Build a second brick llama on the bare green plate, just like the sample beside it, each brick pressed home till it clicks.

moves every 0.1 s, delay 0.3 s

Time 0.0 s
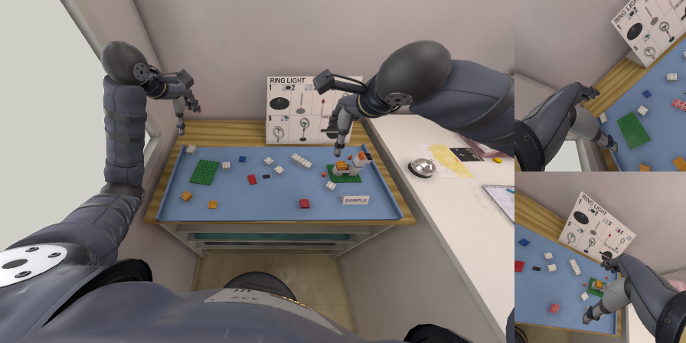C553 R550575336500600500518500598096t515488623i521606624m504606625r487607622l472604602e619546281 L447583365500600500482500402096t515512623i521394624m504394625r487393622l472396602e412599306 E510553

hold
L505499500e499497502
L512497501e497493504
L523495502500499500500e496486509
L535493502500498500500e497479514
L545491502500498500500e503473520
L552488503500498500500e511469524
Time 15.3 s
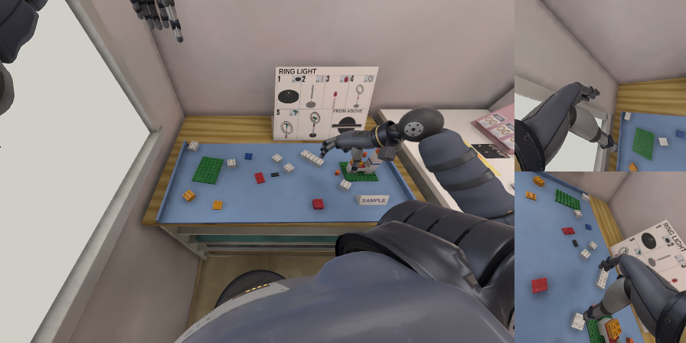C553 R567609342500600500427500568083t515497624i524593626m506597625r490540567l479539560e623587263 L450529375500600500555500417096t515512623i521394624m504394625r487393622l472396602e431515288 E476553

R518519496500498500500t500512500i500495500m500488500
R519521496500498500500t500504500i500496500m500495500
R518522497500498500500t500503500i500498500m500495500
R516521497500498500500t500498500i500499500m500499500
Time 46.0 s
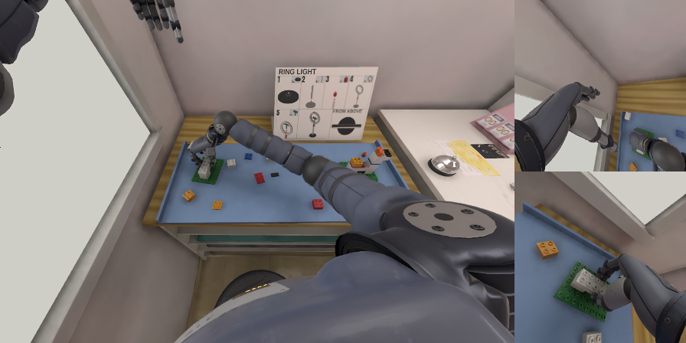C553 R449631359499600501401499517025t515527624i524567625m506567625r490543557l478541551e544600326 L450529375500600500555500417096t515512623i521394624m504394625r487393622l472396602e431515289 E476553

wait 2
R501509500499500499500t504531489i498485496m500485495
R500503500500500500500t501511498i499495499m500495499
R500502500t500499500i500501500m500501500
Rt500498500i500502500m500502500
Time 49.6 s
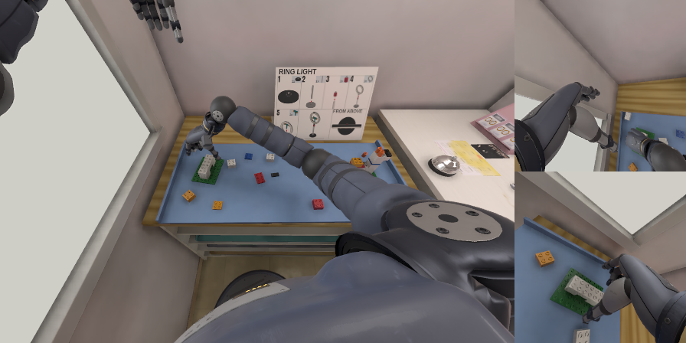C553 R449619359499600501401499517070t515488623i515604624m506544575r490540566l478539560e545596329 L450529375500600500555500417096t515512623i521394624m504394625r487393622l472396602e431515288 E476553

R545508511500499500500t500510491i500491491
R549508512499499499500t501511484i500490486
R550508512499498499500t501509486i501489483
R550508512t500504492i501495491
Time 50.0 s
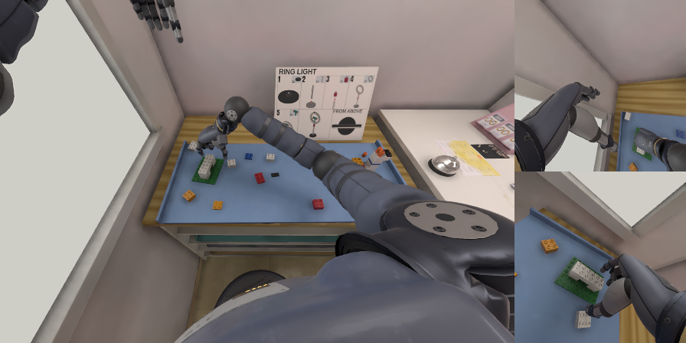C553 R463621362499600501401499516046t515505623i515590626m506544575r490540566l478539560e558598327 L450529375500600500555500417096t515512623i521394624m504394625r487393622l472396602e431515288 E476553

R550509511500498500500t500503496i501497495
R550510511t500502500i500499500
R549511512499499499500t500508499i501492498m500500497r500500498l501501498e534492490
R547512512499499499500t500503499i500498499m500500499r500500499l501500500
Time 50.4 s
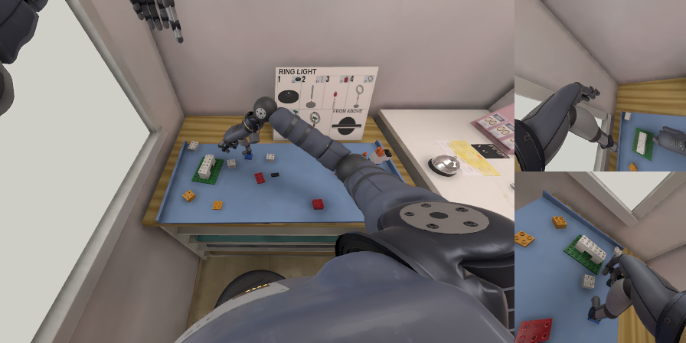C553 R485625367499600501401499514030t516515608i516578609m506544575r490540566l478539560e575597323 L450529375500600500555500417096t515512623i521394624m504394625r487393622l472396602e431515288 E476553

R542514510t500500499i500500499r500500501
R535516508500499500500m500500502r500500501l500500501
R523519505m500500501
R512521503t500499500
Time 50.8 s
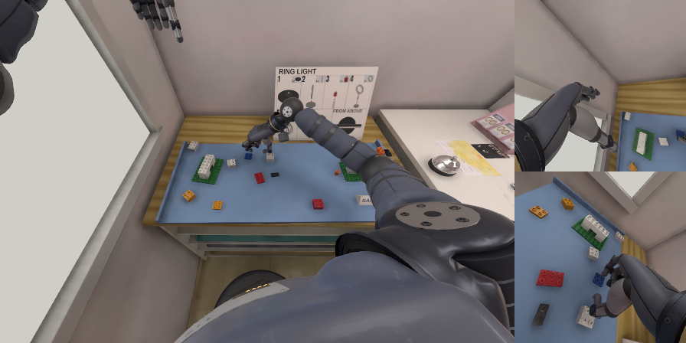C553 R505629372500600500401500512023t516521607i517573607m506543573r490540565l479539559e588594319 L450529375500600500555500417096t515512623i521394624m504394625r487393622l472396602e431515288 E476553

R504518501
R500512500
R499506499500500499500
R500503499
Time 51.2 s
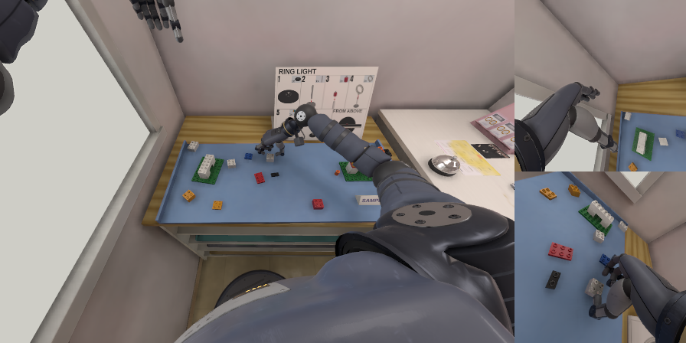C553 R514637374499600500401499511026t516518606i516575607m506543574r490540566l479539560e591595316 L450529375500600500555500417096t515512623i521394624m504394625r487393622l472396602e431515288 E476553

hold
hold
hold
R500500500500499500500t500505500i500495500
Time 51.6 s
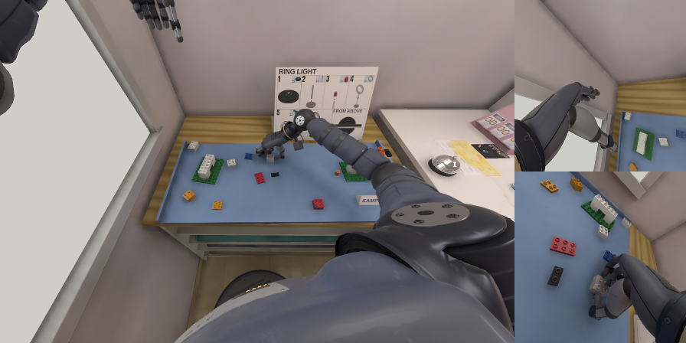C553 R514640374500600500401500511026t516518606i516576607m506543574r490540566l479539560e591596315 L450529375500600500555500417096t515512623i521394624m504394625r487393622l472396602e431515288 E476553

hold
R500500500500499501500
Ri501495500
Ri501495500
Rt500497500
